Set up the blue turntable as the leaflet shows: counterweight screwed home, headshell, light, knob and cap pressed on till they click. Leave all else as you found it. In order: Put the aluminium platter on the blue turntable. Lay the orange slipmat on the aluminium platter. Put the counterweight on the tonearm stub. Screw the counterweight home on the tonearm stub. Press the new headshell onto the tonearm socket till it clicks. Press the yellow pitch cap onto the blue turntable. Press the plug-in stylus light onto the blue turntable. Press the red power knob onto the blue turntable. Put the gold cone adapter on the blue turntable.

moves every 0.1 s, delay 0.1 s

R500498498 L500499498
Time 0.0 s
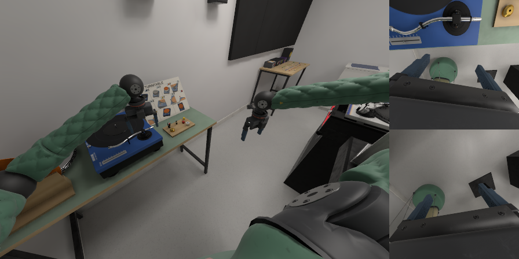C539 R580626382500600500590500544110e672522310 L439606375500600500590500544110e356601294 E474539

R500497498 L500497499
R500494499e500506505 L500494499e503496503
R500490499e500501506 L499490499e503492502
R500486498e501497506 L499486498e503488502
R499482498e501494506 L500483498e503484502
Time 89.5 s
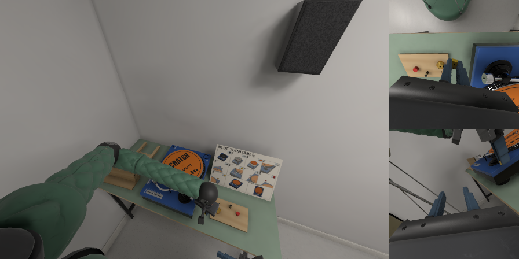C539 R523684267408500539535543583042e611648131 L509697314500600500415500553012e390621348 E509539

L445493505500495500500
L445494506500495501500
L446495508500496501500
L446496510500496500500
L446497512500496500500
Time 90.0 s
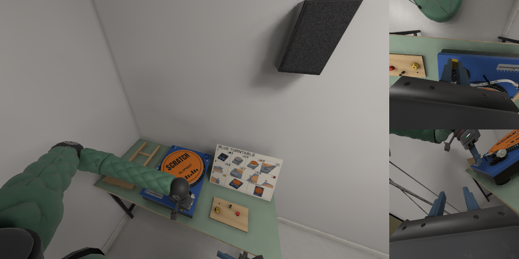C539 R523684267408500539535543583042e611648131 L479694318500600500411500546012e359608334 E509539

L448499515500496500500
L450501517500495500500
L453503521500495501500
L454506525500496501500
L462507526501496500500e478480479
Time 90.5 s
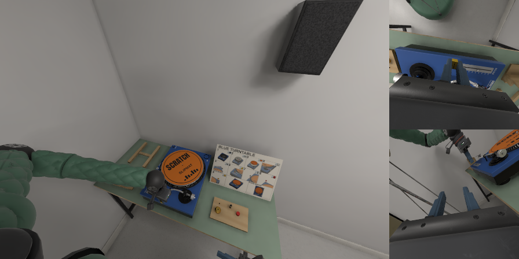C539 R523684267408500539535543583042e612648131 L452696330500600500408500538012e337594316 E509539

L468508526501496500500
L475508524500497500500
L483507519500498500500
L490504514
L495502508500499501500
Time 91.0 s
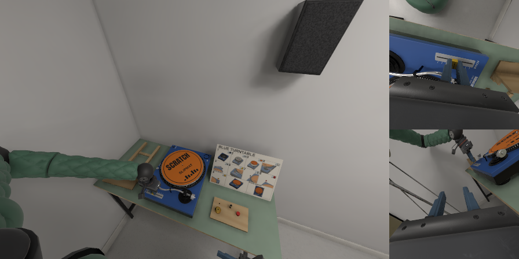C539 R523684267408500539535543583042e612648131 L439700341501600500406501534012e332589310 E509539

L499501504
L501499500
hold
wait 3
L502499499
L503499499
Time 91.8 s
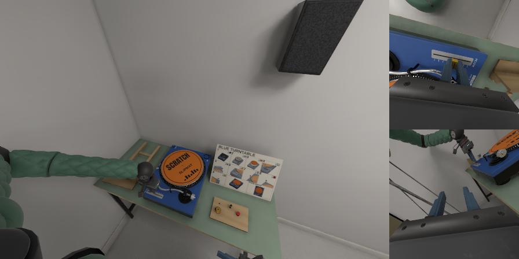C539 R523684267408500539535543583042e612648131 L439701343500600500406500533012e332589311 E509539

hold
hold
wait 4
L501500499
L501502498
L501503498501500500500
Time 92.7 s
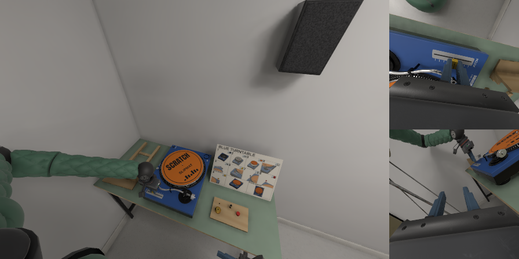C539 R523684267408500539535543583042e612648131 L439702343500600500406500533012e332589311 E509539

L501504498
L501505498
L501506499
L501505499
L500503499
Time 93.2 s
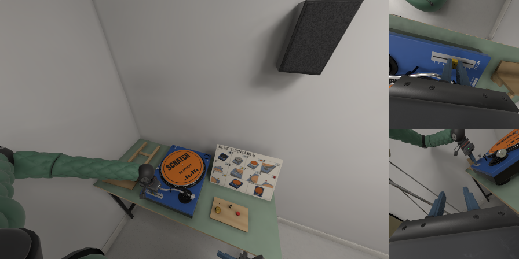C539 R523684267408500539535543583042e612648131 L439705342500600501406500533012e333591312 E509539

L500503499
hold
L500500499500500500500
hold
hold
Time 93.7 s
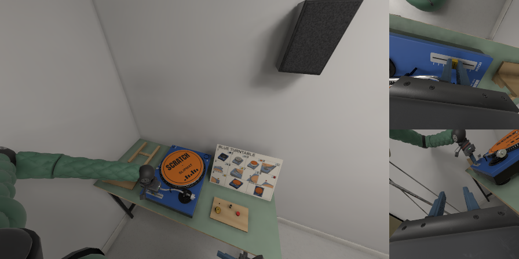C539 R523684267408500539535543583042e612648131 L439706342500600501406500533012e333592312 E509539

L500500498
L500502498
L500504498
L500507498
L500509498
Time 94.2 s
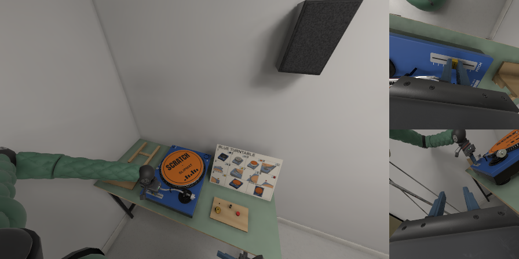C539 R523684267408500539535543583042e612648132 L439707343500600501406500533012e333592312 E509539

L500510498
L499510498
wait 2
L499509498
L499507498
L499504498
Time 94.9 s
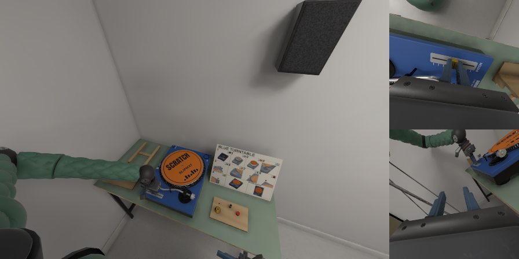C539 R523684268408500539535543583042e612648132 L439707343500600501406500533012e333592313 E509539

L499501498
L500499498
L500497498
hold
hold
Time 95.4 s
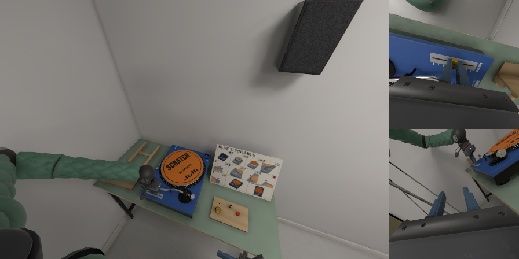C539 R523684267408500539535543583042e612648131 L439707342501600500406500533012e333592311 E509539

L500497498500500500518
L500498498
hold
L500497499
L501494500
